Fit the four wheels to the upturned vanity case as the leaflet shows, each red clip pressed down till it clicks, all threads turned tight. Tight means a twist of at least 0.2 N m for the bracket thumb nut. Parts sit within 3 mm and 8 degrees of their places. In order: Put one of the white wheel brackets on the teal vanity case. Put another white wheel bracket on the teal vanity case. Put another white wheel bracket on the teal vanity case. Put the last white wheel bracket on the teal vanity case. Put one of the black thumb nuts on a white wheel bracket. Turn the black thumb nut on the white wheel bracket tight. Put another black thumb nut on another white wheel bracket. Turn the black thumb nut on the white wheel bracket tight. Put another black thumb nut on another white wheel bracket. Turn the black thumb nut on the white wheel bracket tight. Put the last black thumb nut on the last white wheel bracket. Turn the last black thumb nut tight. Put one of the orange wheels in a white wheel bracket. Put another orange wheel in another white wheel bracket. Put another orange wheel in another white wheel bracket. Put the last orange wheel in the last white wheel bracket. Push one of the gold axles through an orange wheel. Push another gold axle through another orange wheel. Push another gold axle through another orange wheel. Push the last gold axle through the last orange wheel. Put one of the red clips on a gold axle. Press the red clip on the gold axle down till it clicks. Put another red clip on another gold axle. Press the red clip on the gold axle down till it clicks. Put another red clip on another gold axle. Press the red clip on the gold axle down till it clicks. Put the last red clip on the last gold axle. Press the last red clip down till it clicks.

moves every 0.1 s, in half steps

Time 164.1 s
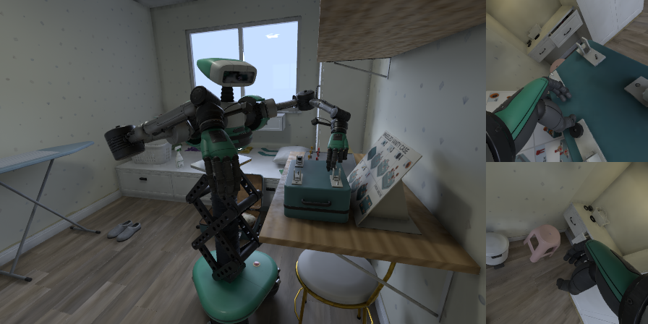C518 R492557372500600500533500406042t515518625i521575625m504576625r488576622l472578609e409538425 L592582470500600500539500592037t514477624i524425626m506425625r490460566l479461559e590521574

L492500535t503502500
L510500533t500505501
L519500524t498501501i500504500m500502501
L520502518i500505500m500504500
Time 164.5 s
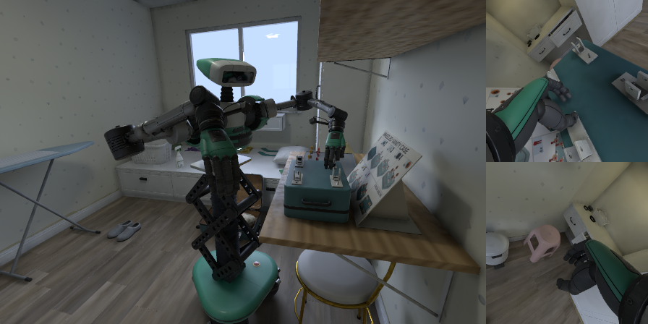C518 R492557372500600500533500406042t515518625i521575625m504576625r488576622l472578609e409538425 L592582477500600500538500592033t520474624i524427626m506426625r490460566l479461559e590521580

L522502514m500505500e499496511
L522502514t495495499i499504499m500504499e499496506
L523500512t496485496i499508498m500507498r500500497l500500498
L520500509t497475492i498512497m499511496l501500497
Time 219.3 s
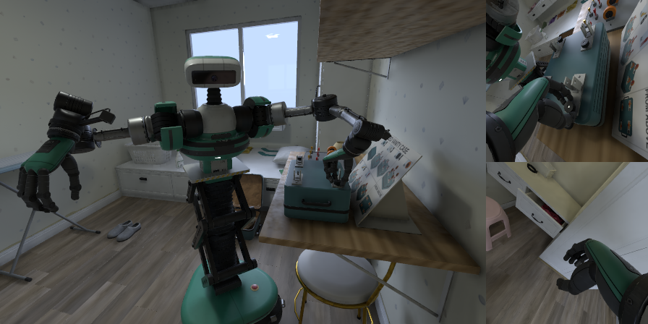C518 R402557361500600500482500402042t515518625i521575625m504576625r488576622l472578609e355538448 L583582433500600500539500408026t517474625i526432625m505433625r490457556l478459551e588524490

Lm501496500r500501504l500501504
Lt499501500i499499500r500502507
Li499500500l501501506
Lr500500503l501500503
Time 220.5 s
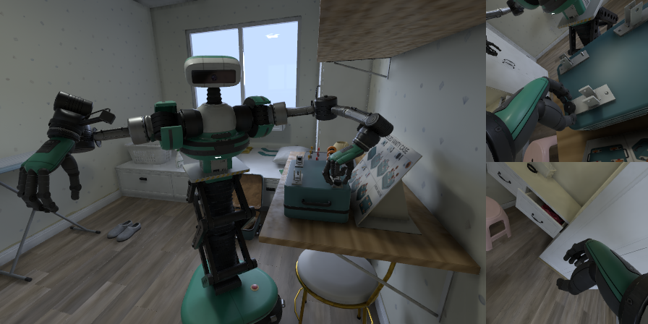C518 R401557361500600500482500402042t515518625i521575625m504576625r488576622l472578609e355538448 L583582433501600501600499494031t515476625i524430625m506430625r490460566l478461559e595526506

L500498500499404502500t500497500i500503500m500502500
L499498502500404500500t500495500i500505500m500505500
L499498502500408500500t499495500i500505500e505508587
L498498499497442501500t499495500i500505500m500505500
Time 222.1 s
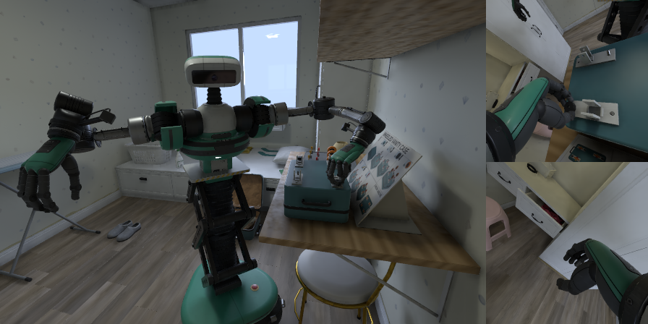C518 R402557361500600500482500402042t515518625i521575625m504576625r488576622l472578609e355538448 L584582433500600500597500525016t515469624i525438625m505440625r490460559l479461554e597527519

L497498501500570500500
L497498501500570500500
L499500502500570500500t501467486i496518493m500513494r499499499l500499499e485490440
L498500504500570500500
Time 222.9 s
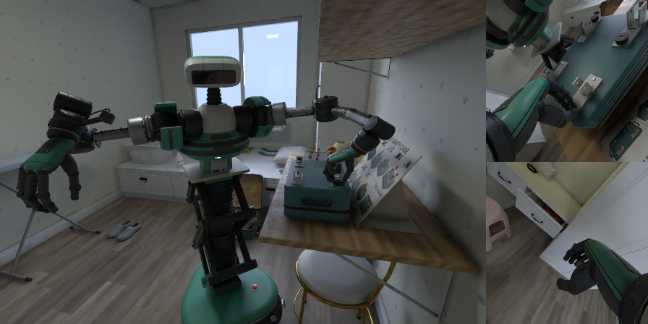C518 R401557361500600500482500402042t515518625i521575625m504576625r488576622l472578609e355538448 L583582432499600500577500436013t522468624i523437626m504442624r490458556l478459551e591526495

L500500504500526500500e493492487
L502500505501524498500t490469486m501510495
L503500504501524498500
L503500504501524498500t489469486r500499500
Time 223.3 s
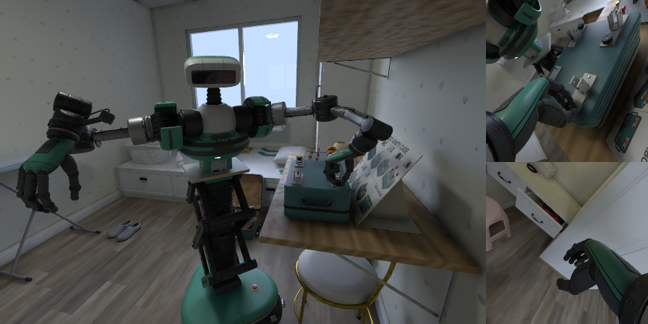C518 R401557361500600500482500402042t515518625i521575625m504576625r488576622l472578609e355538448 L583582432499600500566500425013t522468624i524437626m504443624r489458556l478458551e590525493

L503500504500524500500
L503500504498524499500t487469486
L503500504499524497500
L503500504501524498500t486469486
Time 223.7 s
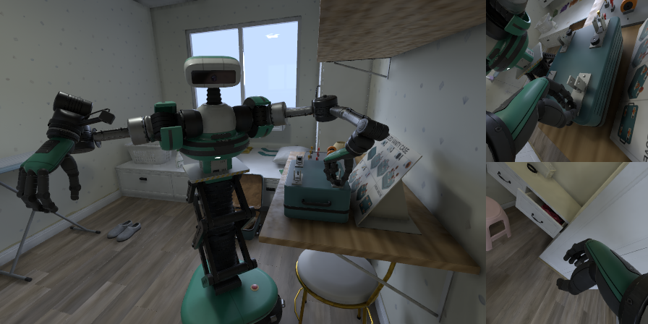C518 R401557361500600500482500402042t515518625i521575625m504576625r488576622l472578609e355538448 L583582432500600500551500414014t521468624i524437626m504443624r490457556l478458551e589525491

L501500503500494500500
hold
hold
hold
hold
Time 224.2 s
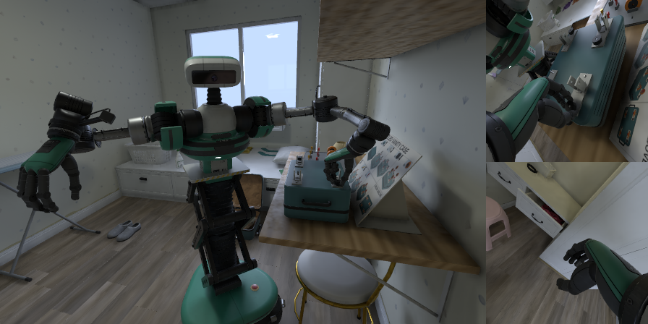C518 R402557361500600500482500402042t515518625i521575625m504576625r488576622l472578609e355538448 L583582432499600500556500417015t517469624i524437626m504442625r490457556l478458551e589525491

Lt493480493i498512496m501506497
Lt498497499i500502499m500501499
Lt500501500i500499500m500499500
Lt500501500i500499500m500498500
Lt499501500i500498500m500497500
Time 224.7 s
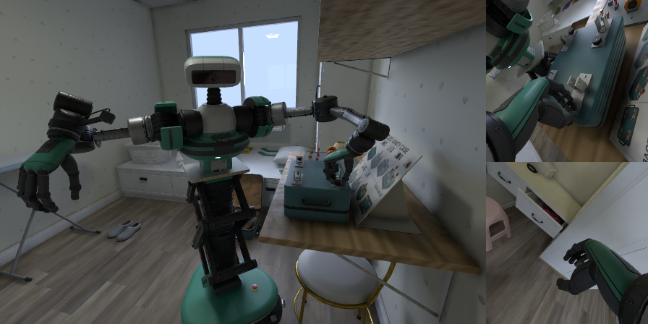C518 R401557361500600500482500402042t515518625i521575625m504576625r488576622l472578609e355538448 L583582432499600500555500417019t518471625i524435626m504441625r490457556l478458551e589525491

Lt499502500i500497500m500497500
Lt498506499i500494499m500491500r500502502l500501502
Lt497509499i500494499m501487500r500503504l500501503
Lt498505500m502491501r500502507l501502506
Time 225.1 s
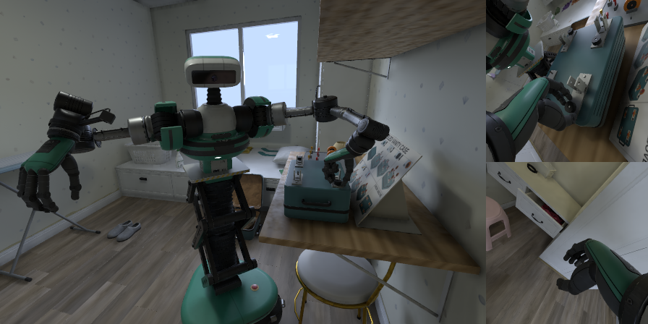C518 R402557361500600500482500402042t515518625i521575625m504576625r488576622l472578609e355538448 L583582433500600500555500416028t517475624i524431625m504434624r490458557l478459552e589525491

Ll501501504
L500492500t500499500m501500500r500501503l500500502
L500478500m501501500r500500502l500500502
L500464500r500500502e497480501
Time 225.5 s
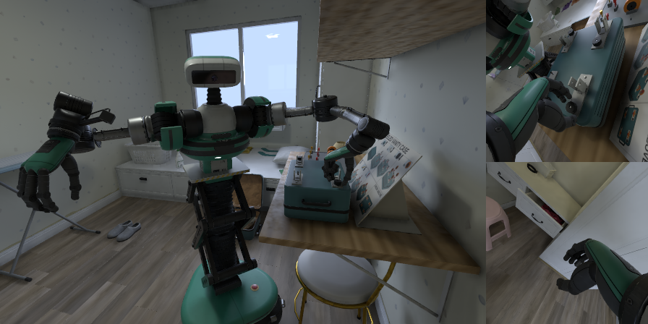C518 R402557361500600500482500402042t515518625i521575625m504576625r488576622l472578609e355538448 L583580432500600500555500416036t515479624i524428625m506428625r490460563l478460557e589525491

L498450499r500500502e496466500
L495438502r500500502l501500501e488448500
L489426503l501500501e481430501
L489424503e476426503
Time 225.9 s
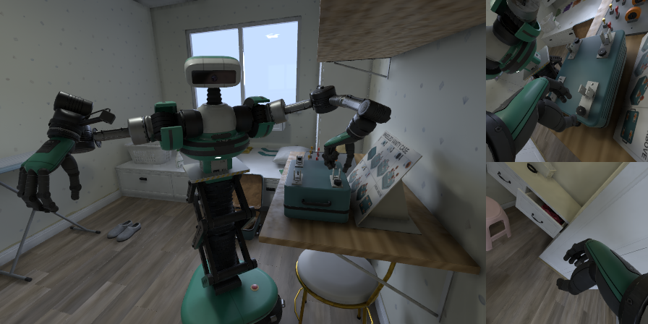C518 R402557361500600500482500402042t515518625i521575625m504576625r488576622l472578609e355538448 L582567433500600499555500417035t516478624i524428625m507428625r490460566l479460558e587514492

L489440503l500501501e477440501
L492460502501500503500e482460499
L496482503
hold
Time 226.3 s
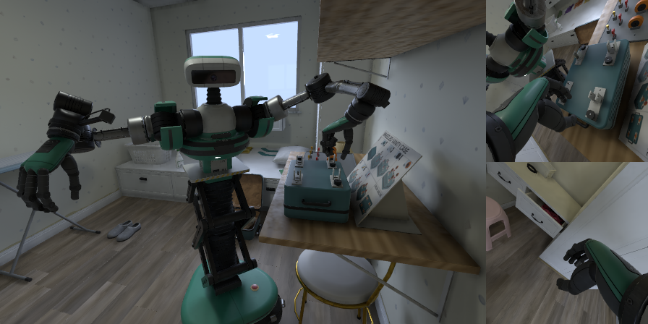C518 R401557361500600500482500402042t515518625i521575625m504576625r488576622l472578609e355538448 L581557433499600499555500417035t516478624i524428625m507428625r490460566l478461559e583505492

hold
hold
B498500501
B489502507
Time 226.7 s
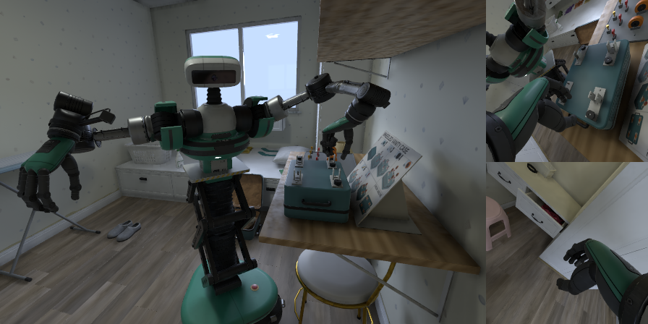C518 R402557361500600500482500402042t515518625i521575625m504576625r488576622l472578609e355538449 L581558433499600500555500417035t516478624i524428625m507428625r490460566l478461559e583505492

B476505517
B463507526
B452509533
B444510538
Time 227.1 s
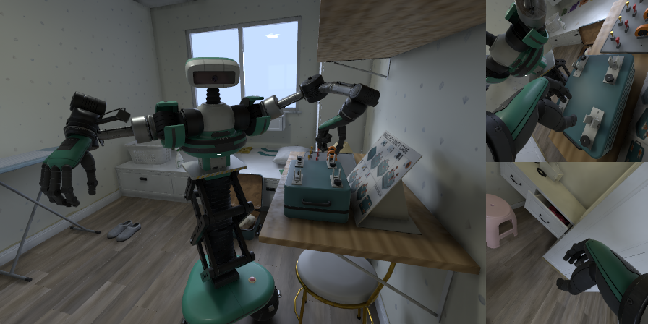C518 R408557368500600501488501401042t515518625i521575625m504576625r488576622l472578609e356538455 L582558450499600500560501420035t516478624i524428625m507428625r490460566l478461559e580505515

B440511541
B441510541
B445510538
B453509533
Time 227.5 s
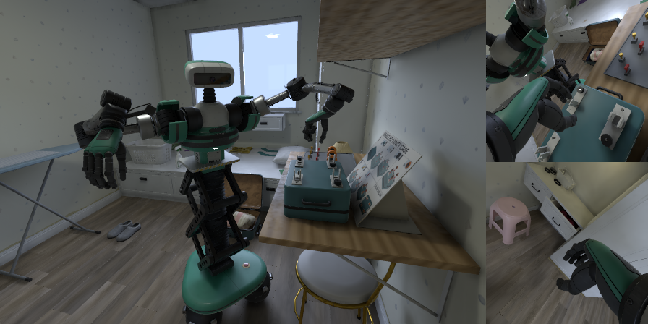C518 R419556391500600500501500400042t515518625i521575625m504576625r488576622l472578609e357538467 L580557496499600499570500429035t516478624i524428625m507428625r490460566l478461559e572505553

B463507526
B476504518
B489502508
hold
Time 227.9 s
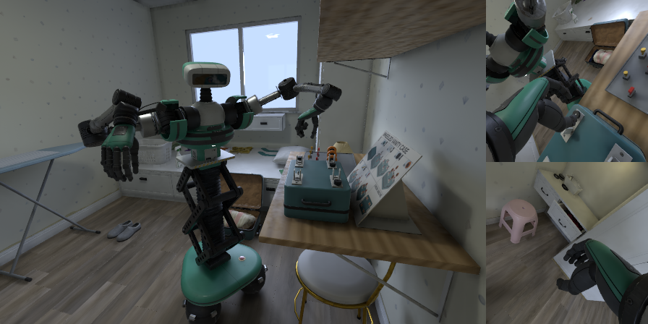C518 R422556400500600499507499400042t515518625i521575625m504576625r488576622l472578609e356538472 L578557514499600499574500433035t516478624i524428625m507428625r490460566l478461559e566505571

hold
hold
hold
hold
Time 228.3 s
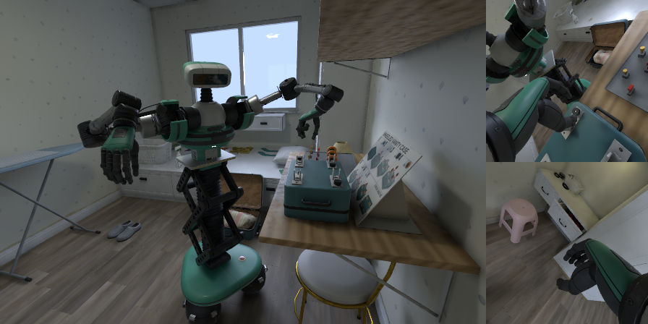C518 R423557398500600500507500400042t515518625i521575625m504576625r488576622l472578609e356538471 L579558512499600500574500433035t516478624i524428625m507428625r490460566l478461559e566505570

hold
hold
hold
L514510517500494500500t499501500m500499500
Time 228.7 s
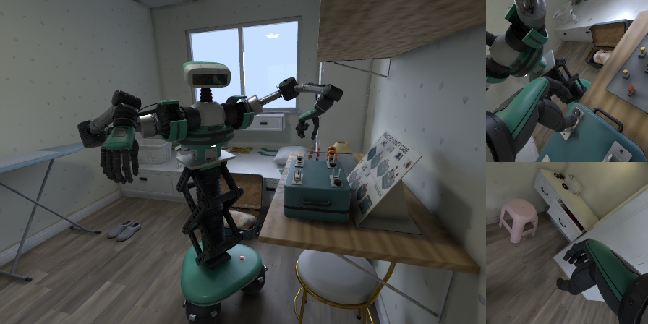C518 R423557398500600500507500400042t515518625i521575625m504576625r488576622l472578609e356538472 L578558513499600499574500433035t516478624i524428625m507428625r490460566l478461559e566505570

L527518538500484500500
L531520544500474500500
L529518539500466500500
L524516531500464500500e516532545
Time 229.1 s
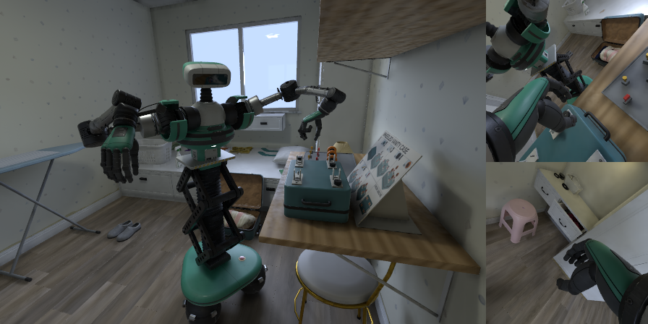C518 R423556399500600500507500400042t515518625i521575625m504576625r488576622l472578609e356538472 L584562521499600499585500447036t515479624i524428625m507427625r490460566l478461559e569508579

L521514525500462500500e515534544
L521512525502462501500e508524539
L518512526502462501500e503514540
L518512526500462500500e503514540
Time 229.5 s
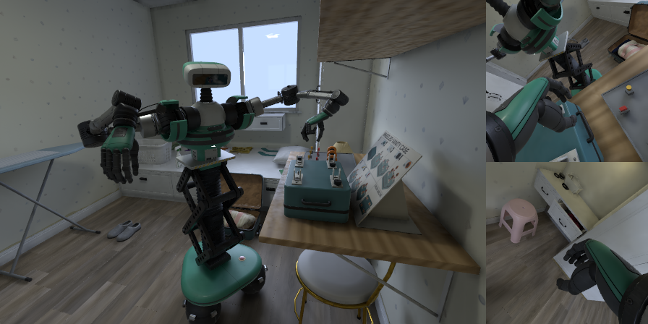C518 R423557399500600500507500400042t515518625i521575625m504576625r488576622l472578609e356538472 L588564525499600499595501470037t515479624i524428625m507427625r490460566l478461559e571514587

L518512526500464500500e503524545
L520514527501464498500
L520512527501462498500
L518512526500462500500
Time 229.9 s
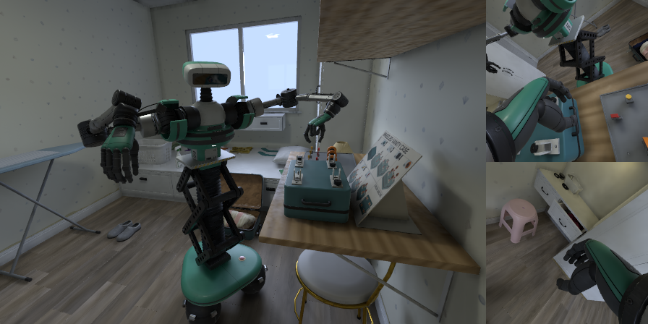C518 R423557399500600500507500400042t515518625i521575625m504576625r488576622l472578609e356537472 L593568532500600499600500502037t515479624i524428625m507427625r490460566l478461559e572518597

L519512524500464500500
L521512525500464500500
L520512527500462500500
L518512526500462500500
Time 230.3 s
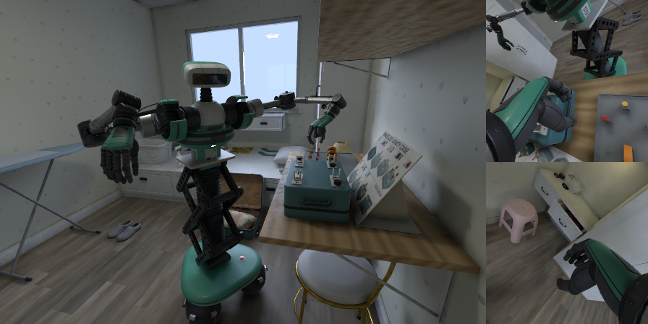C518 R423557399500600500507500400042t515518625i521575625m504576625r488576622l472578609e356537472 L597571537500600499595501530037t515479624i524428625m507427625r490460566l478461559e570522606

L518512526500464500500
L518512526500462500500
L519512524500462500500
L519512524500464500500
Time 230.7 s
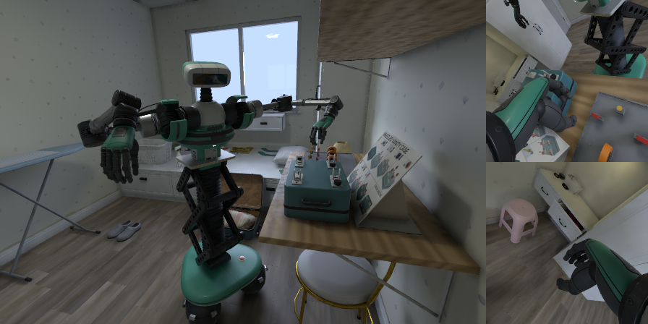C518 R423557399500600500507500400042t515518625i521575625m504576625r488576622l472578609e356537472 L601573542500600499585501553037t515479624i524428625m507427625r490460566l478461559e568527615

L519512524500464500500
L518512526500462500500
L518512526500462500500
L520514527500462500500
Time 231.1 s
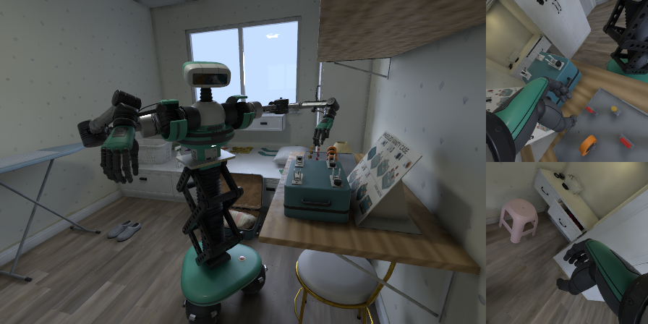C518 R423557399500600500507500400042t515518625i521575625m504576625r488576622l472578609e356537472 L605576548500600499567501574037t515479624i524428625m507427625r490460566l478461559e564532623

L520512527500462500500
L519512524500464500500
L519514524501464498500
L518514526503462499500
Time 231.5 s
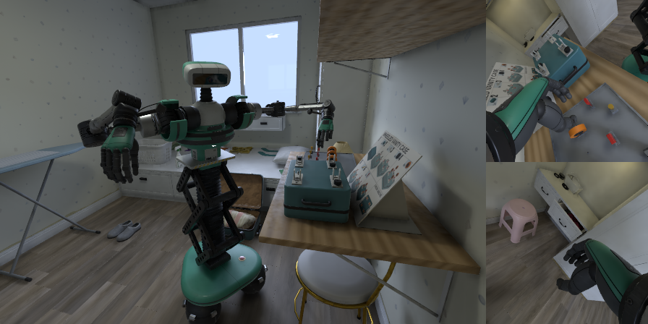C518 R423557399500600500507500400042t515518625i521575625m504576625r488576622l472578609e356537472 L609580554500600499541501591037t515479624i524428625m507427625r490460566l478461559e559537629

L518512526500462500500e477530526
L518512526500462500500
L518512526500462500500
L521512525500462500500
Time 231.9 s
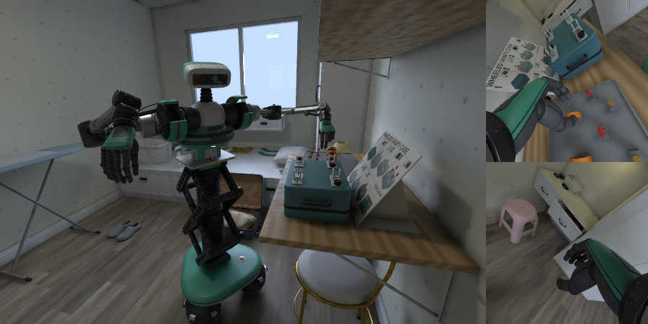C518 R423557399500600500507500400042t515518625i521575625m504576625r488576622l472578609e356538472 L613582559500600499513501599037t515479624i524428625m507427625r490460566l478461559e554542635

L520514527500462500500
L518512526500464500500
L518512526502464501500
L519512524503462499500e482518513
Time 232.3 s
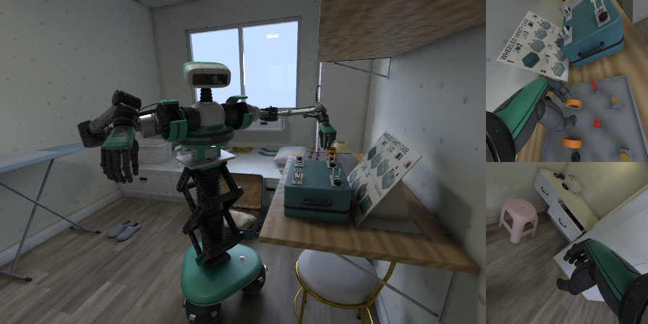C518 R423557399500600500507500400042t515518625i521575625m504576625r488576622l472578609e356538472 L618585565500600499485501599037t515479624i524428625m507427625r490460566l478461559e550545639

L521514525501462498500
L521512525498462499500
L518514526500462500500
L518512526502464501500
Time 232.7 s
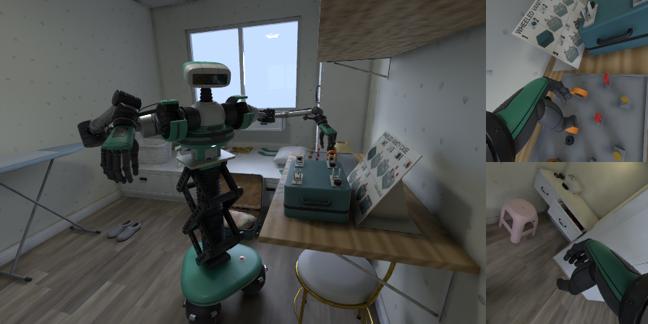C518 R423557399500600500507500400042t515518625i521575625m504576625r488576622l472578609e356538472 L622588570500600499457501590037t515479624i524428625m507427625r490460566l478461559e545548642

L518512526502464501500
L521512525501462498500
L521512525501462498500e486506508
L518512526500462500500e490506506
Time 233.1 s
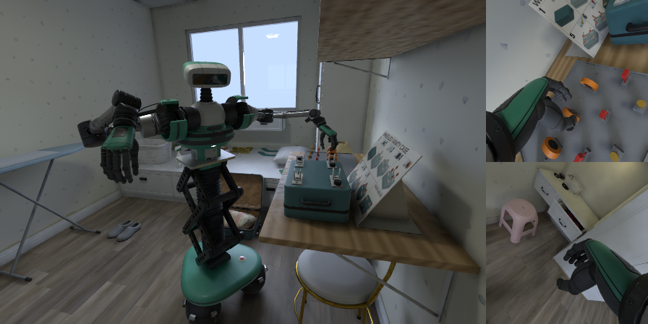C518 R423557399500600500507500400042t515518625i521575625m504576625r488576622l472578609e356538472 L626591575500600500436500577037t515479624i524428625m507427625r490460566l478461559e542549644

L518512526500462500500e490504506
L518514526500462500500
L521514525501462498500
L523516529503464499500
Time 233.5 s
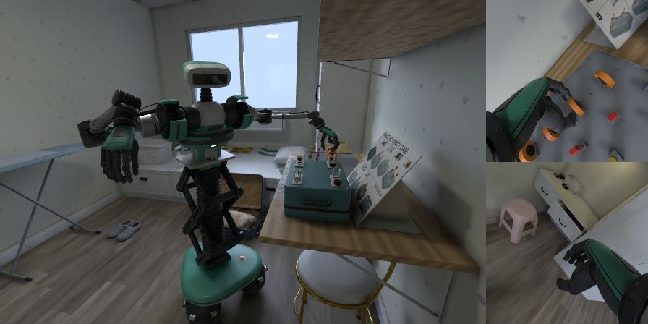C518 R423557399500600500507500400042t515518625i521575625m504576625r488576622l472578609e356538472 L630594582500600500415500553037t515479624i524428625m507427625r490460566l478461559e541549645

L526516532500466500500
L527520538500474500500
L527520538500484500500
L517512523500492500500e505506496
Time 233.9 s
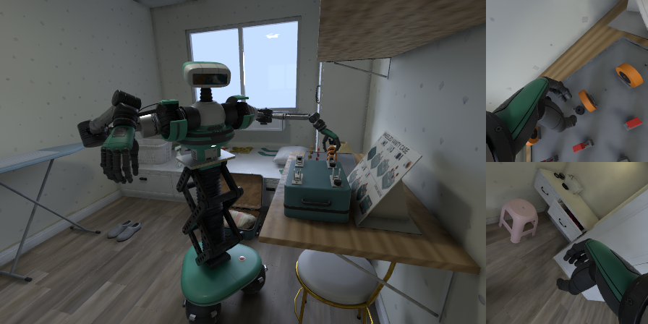C518 R423557399500600500507500400042t515518625i521575625m504576625r488576622l472578609e356538472 L636598589500600500406500535037t515479624i524428625m507427625r490460566l478461559e541548645

hold
hold
hold
hold
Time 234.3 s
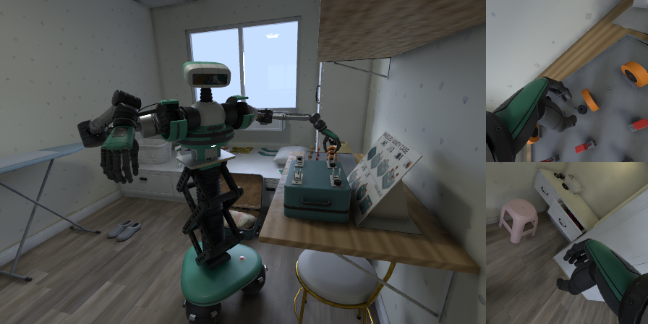C518 R422557399500600500507500400042t515518625i521575625m504576625r488576622l472578609e356538472 L637599590500600500406500534037t515479624i524428625m507427625r490460566l478461559e541549645

hold
Le501486503
L500498500e502470505
Le505466503
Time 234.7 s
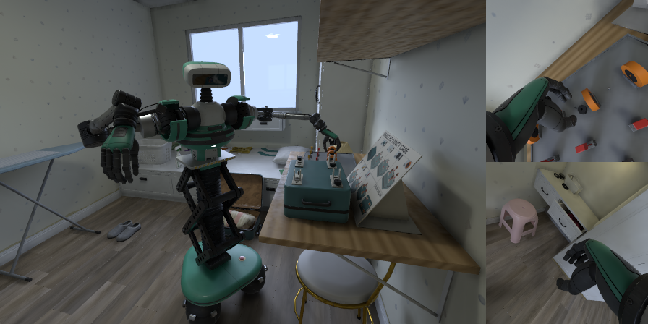C518 R423557399500600500507500400042t515518625i521575625m504576625r488576622l472578609e356538472 L637599590500600500406500534037t515479624i524428625m507427625r490460566l478461559e542545645

L500498500e509466500
L502496501e505466503
Re501500498 Le504470500
L500498500501500498500e503468499
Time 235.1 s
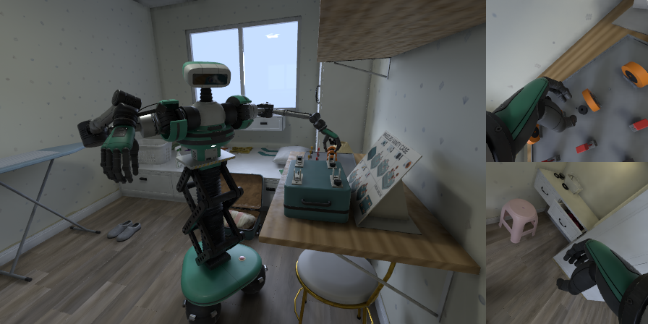C518 R423557399500600500507500400042t515518625i521575625m504576625r488576622l472578609e356538472 L637599590500600500406500534037t515479624i524428625m507427625r490460566l478461559e543538645

L500500500e506472497
L501498498
hold
hold
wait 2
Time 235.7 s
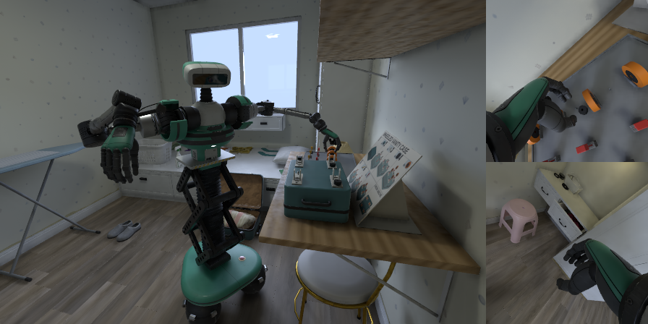C518 R423557399500600500507500400042t515518625i521575625m504576625r488576622l472578609e356538472 L637599590500600500406500534037t515479624i524428625m507427625r490460566l478461559e543535645

hold
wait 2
L499512493
L500526488499502502500
L500538491
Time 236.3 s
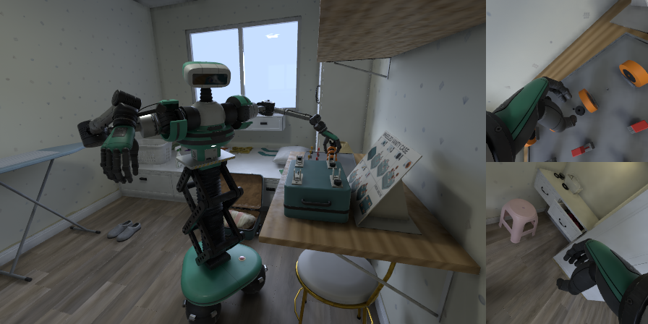C518 R422557399500600500507500400042t515518625i521575625m504576625r488576622l472578609e356538472 L637602589500600500406500535037t515479624i524428625m507427625r490460566l478461559e544535644

L501544498
L500550500
L500548500
L500536500
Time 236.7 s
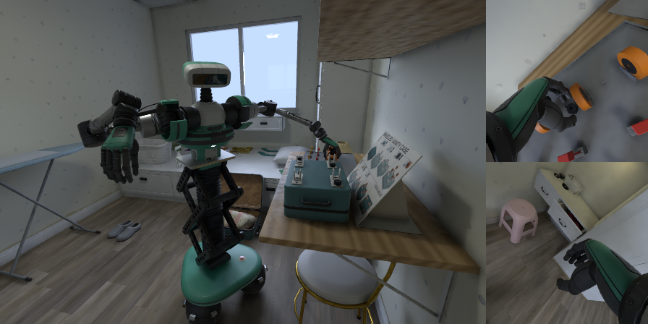C518 R423557399500600500507500400042t515518625i521575625m504576625r488576622l472578609e356538472 L637613588499600500406500535037t515479624i524428625m507427625r490460566l478461559e547535642

L500524500
L500512500
hold
hold
Lt500498500i499501500m500503500
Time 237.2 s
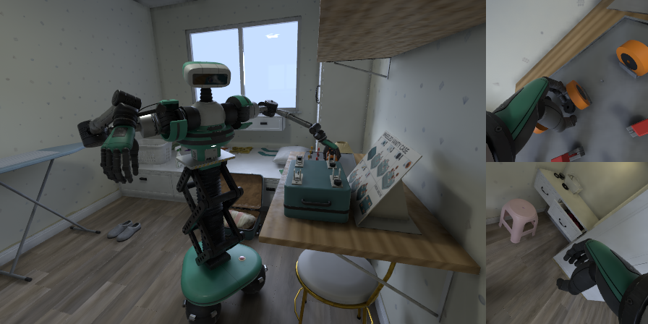C518 R423557399500600500507500400042t515518625i521575625m504576625r488576622l472578609e356538472 L637615588500600500406500535037t515479624i524428625m507427625r490460566l478461559e548535641

Lt500495500i499504500m500505500
Lm500505500
Lt500496500i500503500m500505500
Lt500496500i500503500m500505500
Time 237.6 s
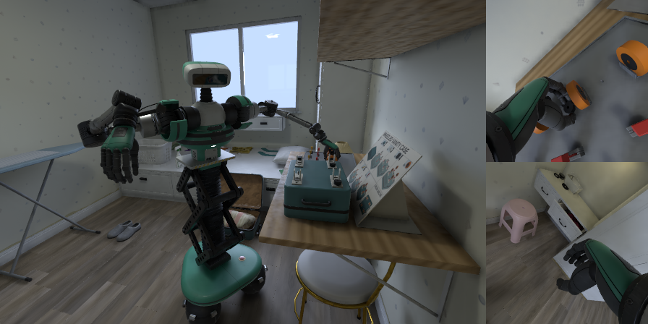C518 R423557399500600500507500400042t515518625i521575625m504576625r488576622l472578609e356538472 L637615588500600500406500535027t515474624i523432625m507433625r490460566l478461559e548535641

Li500503500m500505500
Lt500496500i500503500m500505500
Lt500501500i500503501m500501500
Li500503501
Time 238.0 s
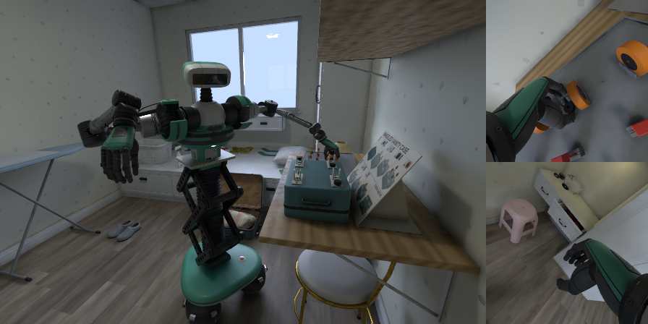C518 R423557399500600500507500400042t515518625i521575625m504576625r488576622l472578609e356538472 L637615588500600500406500535021t515472625i523435625m507437626r490460566l478461559e548535641

Li500504500
Li500506500
Li500506500
Lt500498500i500501500m500501500
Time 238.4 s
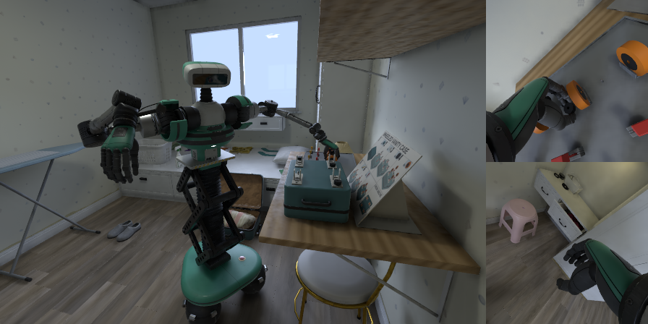C518 R423557399500600500507500400042t515518625i521575625m504576625r488576622l472578609e356538472 L637615588500600500406500535021t515474624i524439626m507437626r490460566l478461559e548535641

Lt501492499i500501499m500503499r500500499l501499499
Lt501490498i499502498m500504498r500500497l501500497
Lt501492499i499504499m500504499l501500497
Lt501492498i499505498m499505498r500500497
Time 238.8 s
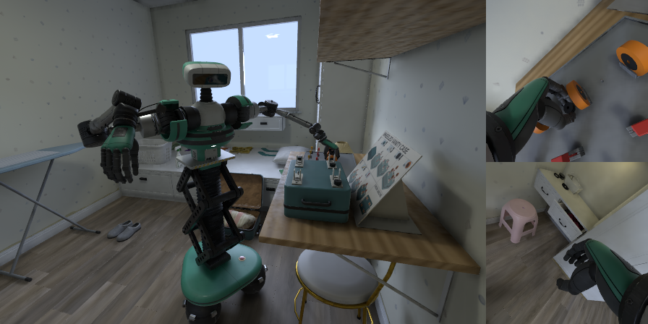C518 R423557399500600500507500400042t515518625i521575625m504576625r488576622l472578609e356538472 L637615588500600500406500535019t515472624i523439626m507438625r490460564l479461557e548535641

Lt501491498i499506498r500500497l500500498
Lm500505498l500500498
L500496500t501490498r500500497l501499498
L500482500l501499498
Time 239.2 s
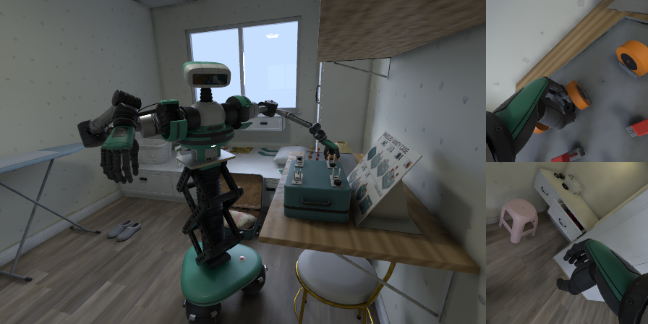C518 R423557399500600500507500400042t515518625i521575625m504576625r488576622l472578609e356538472 L637615588500600500406500535018t515472625i523440625m507438625r490460561l479461555e548535642

L499464502r500499497l500499498
L499448502
L498436499
L498420499r500499498l500499499e484504512
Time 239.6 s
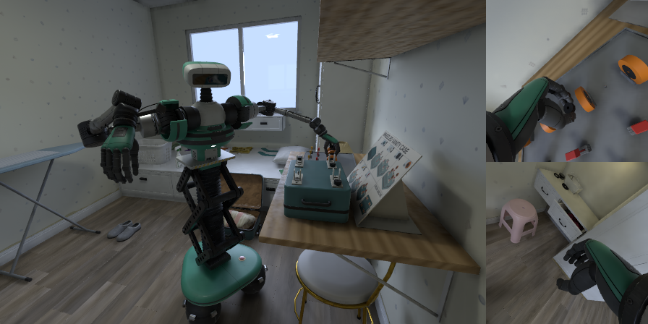C518 R423557399500600500507500400042t515518625i521575625m504576625r488576622l472578609e356538472 L637604588500600500406500535018t515472625i523440625m507438625r490459558l479460553e545534644

L499408502e488506509
L500402500e493502505
L500400500t501488496i499506498m499506498r500499499l500499499e496496503
L497402501502500501500t501486496e504500497
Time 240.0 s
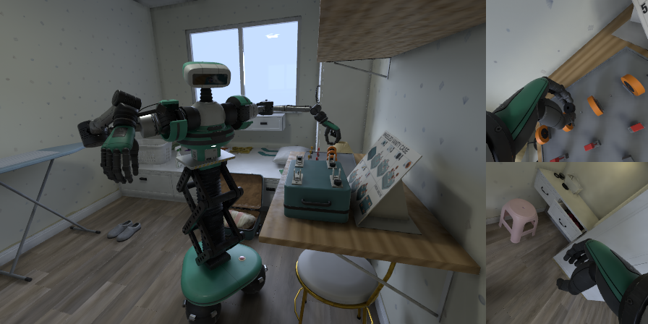C518 R422557399500600500507500400042t515518625i521575625m504576625r488576622l472578609e356538472 L637584588500600500406500535018t515472625i523440625m507438625r490458557l478459551e543535645

L498400499i499507498r499499499
L500408500m500507498r499499499
L500414500
L500432500t500489497i499506498m500506498r500499500
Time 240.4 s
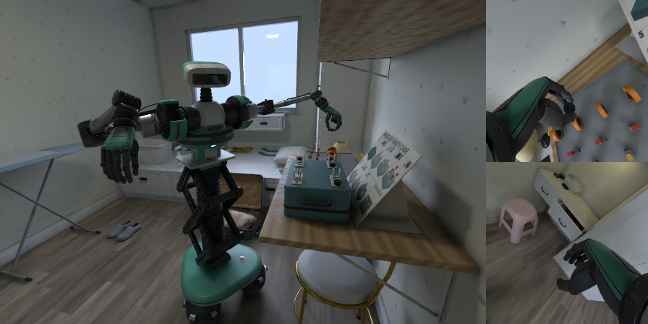C518 R423557399500600500507500400042t515518625i521575625m504576625r488576622l472578609e356538472 L637563588500600500406500535017t515472624i524440625m506438626r490457556l478458551e545534644

L500454500t500491498i499505499m500505498
L500476500
hold
Lt500490498
